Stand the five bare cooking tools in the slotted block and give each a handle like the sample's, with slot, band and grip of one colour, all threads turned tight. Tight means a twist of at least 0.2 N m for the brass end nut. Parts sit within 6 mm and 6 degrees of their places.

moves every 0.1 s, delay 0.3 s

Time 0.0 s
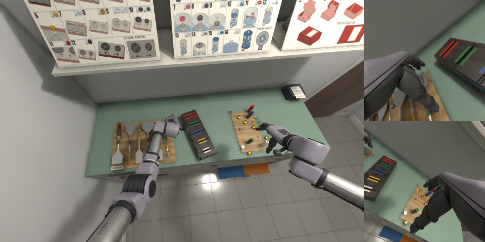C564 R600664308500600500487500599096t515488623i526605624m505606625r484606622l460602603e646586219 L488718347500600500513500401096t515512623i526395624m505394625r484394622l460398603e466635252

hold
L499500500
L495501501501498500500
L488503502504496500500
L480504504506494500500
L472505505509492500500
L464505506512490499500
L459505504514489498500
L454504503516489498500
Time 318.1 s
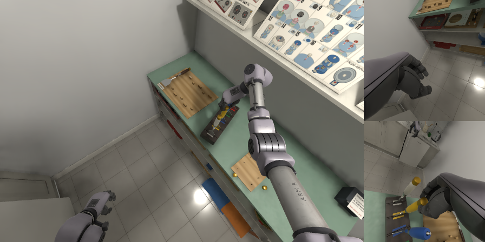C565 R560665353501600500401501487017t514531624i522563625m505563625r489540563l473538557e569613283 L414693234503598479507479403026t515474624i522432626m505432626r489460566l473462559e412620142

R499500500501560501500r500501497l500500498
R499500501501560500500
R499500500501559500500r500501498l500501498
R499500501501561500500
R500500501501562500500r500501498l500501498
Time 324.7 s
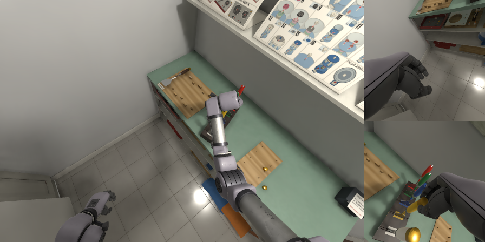C565 R560665353498600500576501565016t515530624i522562625m505562625r488542556l472540551e542637258 L414693234503598479507479403026t515474624i522432626m505432626r489460566l473462559e412620142

R500499500499547499500
R501499499499534499500
R500499499499518500500
R500499500
hold
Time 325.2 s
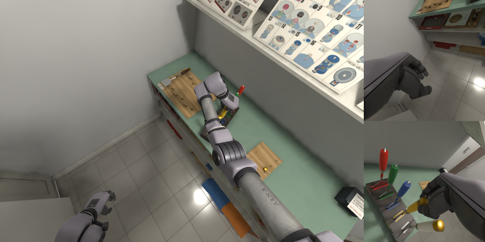C565 R560665353499600501596501471016t515530624i522562625m505562625r488542556l472540551e539617279 L414693235503598479507479402026t515474624i522432626m505432626r489460566l473462559e412620142

hold
R500499501500500500500
Rt502513497i499493498m500494498r500501500l500501500
Rt501506499i500497499m500497499
R500499500500499500500t500500499i500501500m500500499r500499500l500499500
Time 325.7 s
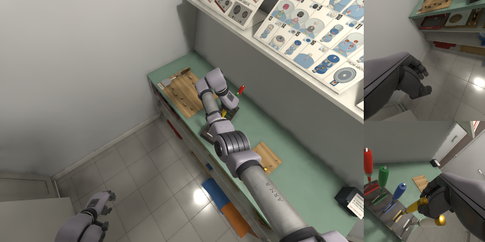C565 R560665353499600500590501456016t515530624i522562625m505562625r488542556l472540551e539611283 L414693234503598479507479403026t515474624i522432626m505432626r489460566l473462559e412620142

Rt500499500m500501500r500499500l500499500
R500500499500499500500i500501500
R499500500500490500500t500499500i500501500m500501500
R499500500500477500500t500499500i500502500m500502500
R499501500500462500500t500495500i500505500m500506500r500500502l500500501
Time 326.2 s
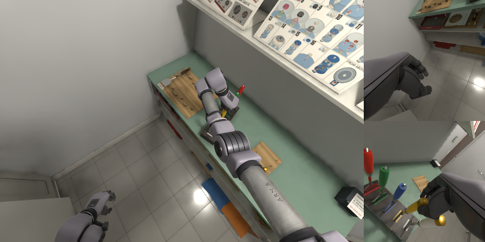C565 R560665353500600500590501457020t515528624i522564625m505564625r488542556l472539551e539611283 L414693234503598479507479403026t515474624i522432626m505432626r489460566l473462559e412620142

R500501500500450500500r500499505l500499504
R500501499500442499500t500497500i500504500r500499505l500499505
R500500499500440499500r500499506l500499505
R500500499501440500500r500499505l500499505
R501500500501441500500r500499504
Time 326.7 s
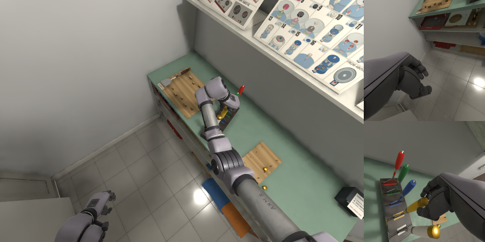C565 R560665353499600499599501517030t515524624i522569625m505569625r488541559l473539553e538626271 L414693234503598479507479403026t515474624i522432626m505432626r489460566l473462559e412620142

R500500500501441500500
R500500500501440500500r500500501l500500501
R500500499500439501500
R500500500500441501500
R500499500500441502500
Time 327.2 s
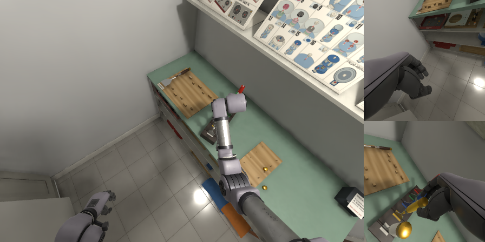C565 R560665353501600499530501595031t515524624i523570625m505570625r489540565l473538559e547640254 L414693235503598479507479403026t515474624i522432626m505432626r489460566l473462559e412620142

R501499500499441502500
R502499500499439501500
R501499501500440502500
R501499500499442502500
R501499500499444501500
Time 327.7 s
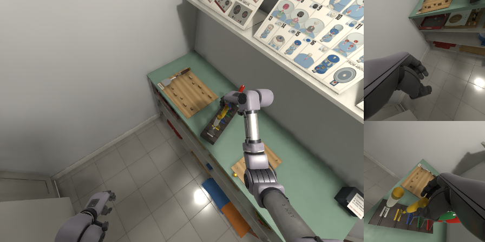C565 R560665353502600499430502571031t515524624i523570625m505570625r489540566l473538559e570637258 L414693234503598479507479402026t515474624i522432626m505432626r489460566l473462559e412620142

R500498501499449501500t500503500i500497500m500497500
R499498501499457501500t500506500i500495500m500495500
R499498499499471500500t500509500
R499498498499486500500t500504500i500495500m500495500
Rt500503500i500495500m500495500
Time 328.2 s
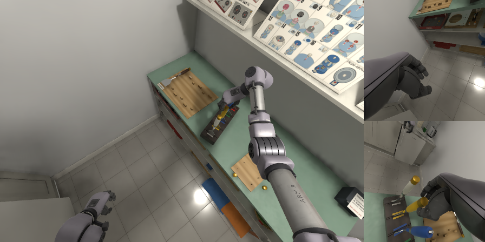C565 R560665353500600501402501480028t515525624i522569625m505569625r489540566l473538559e570616281 L414693234503598479507479402026t515474624i522432626m505432626r489460566l473462559e412620142

Rt500501500i500498500m500499500
R500500501499508500500t501507498i500497499m500499499r500500499l500500499
R500501500499520500500t502513496i500496498m500497498r500500497l500500497
R501501499500534500500t502514496i500494498m500495498
R500500499500544500500m500494498r500500497
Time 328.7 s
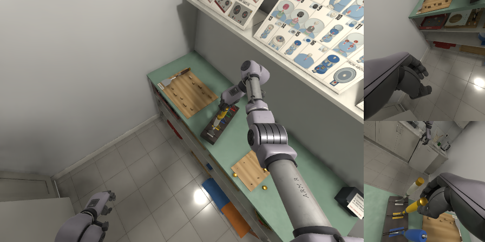C565 R560665353500600500407500463020t514529625i522564626m505564626r489540566l473538559e566605288 L414693235503598479507479403026t515474624i522432626m505432626r489460566l473462559e412620142

R499500499500551500500t502513496i499492497r500500497l500500498
R499500500501555500500l500500498
R499500500501559501500i499493498r500500497l500500498
R499500500501561501500r500501497l500500498
R499500501501560500500
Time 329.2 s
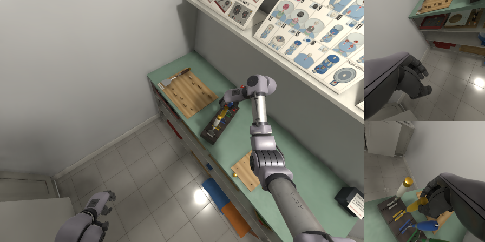C565 R560665353501600499406502534017t515532624i522564625m505563625r489540561l473538556e573626272 L414693235503598479507479403026t515474624i522432626m505432626r489460566l473462559e412620142

R499500501501560500500r500501498l500501498
R499500501501561500500
R499500501500559499500m500494497r500501498l500501498
R499500501500560499500
R499500501500561499500
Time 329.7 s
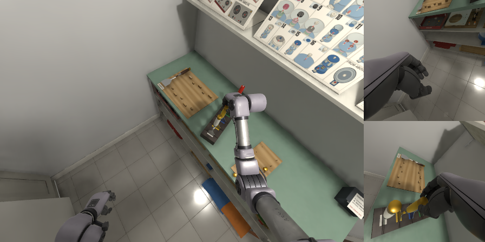C565 R560665353499600499487501599017t514532624i522564625m505563625r488541558l473538553e562641254 L414693234503598479507479403026t515474624i522432626m505432626r489460566l473462559e412620142

R500500501500560498500r500501499l500501499
R500500502499561498500
R499500501499561499500
R500500501499560499500
R500500500499557499500
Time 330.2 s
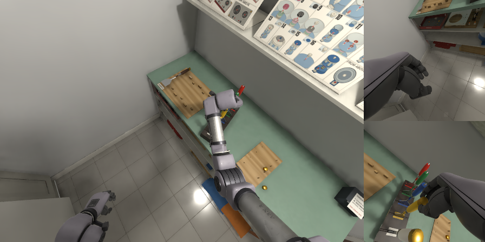C565 R560665353499600500582501558016t514532624i522564625m505563624r488543556l472539551e542637257 L414693234503598479507479403026t515474624i522432626m505432626r489460566l473462559e412620142

R501499499499547499500
R501499499499535499500
R501499499499518500500
Rt502511497m500495499l500501500
Rt502507498i500495499m500497499
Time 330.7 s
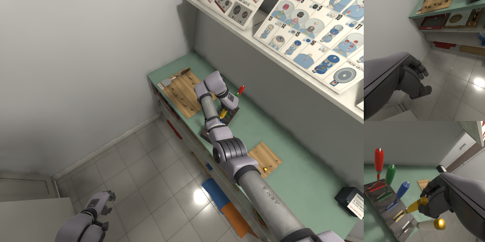C565 R560665353500600501594500465016t514532624i522564625m505563624r488543555l472540551e539617279 L414693235503598479507479402026t515474624i522432626m505432626r489460566l473462559e412620142

hold
Rt501505499i500496499m500498499
R499500500500499500500t500502500i500499500m500499500
R498500500t499500500i500501500m500501500
hold
R500500500500496500500t500500499i500501500m500501500
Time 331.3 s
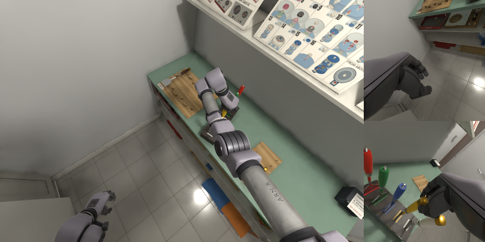C565 R560665353500600500590500456018t515531624i522565625m505564625r488543555l472541551e539611283 L414693234503598479507479403026t515474624i522432626m505432626r489460566l473462559e412620142

R501500500500484500500t500499500i500501500m500501500
R500501500500469500500t500496500i500504500m500504500
R500501500500454500500t500496500m500505500
R500501499500445500500t500496500i500502500m500503500r500500501l500499500
R500500499500440499500t501497500r500498505l500498504
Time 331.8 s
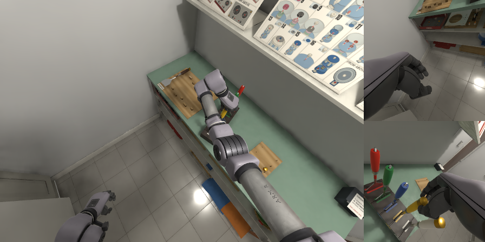C565 R560665353499600500596501471021t514530624i522567626m505566625r488543555l472541551e539614280 L414693235503598479507479403026t515474624i522432626m505432626r489460566l473462559e412620142

R500500499501440499500r500499505l501497505
R500500499501439500500r500499505l501498506
R501500499501440500500i500501500r500499506l500499505
R500499500501440500500
R500499500501439500500r500499504l500500502
